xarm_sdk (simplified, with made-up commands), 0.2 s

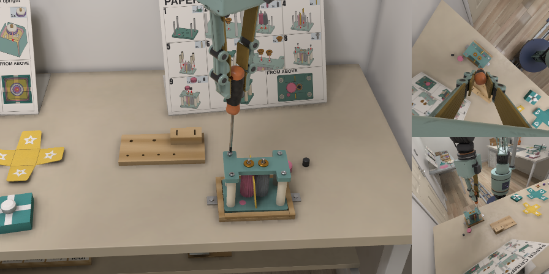R 557 -600 287, 0 0 -100, -53 85 0, 31. Base. Camera -322 -510 869, 77 -3 -63, -5 -100 0
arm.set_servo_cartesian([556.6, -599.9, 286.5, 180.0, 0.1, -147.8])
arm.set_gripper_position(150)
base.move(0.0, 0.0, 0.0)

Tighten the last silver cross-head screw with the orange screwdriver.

arm.set_servo_cartesian([557.0, -598.5, 286.5, 180.0, 0.1, -126.3])
arm.set_gripper_position(92)
base.move(-0.2, 0.0, 0.0)
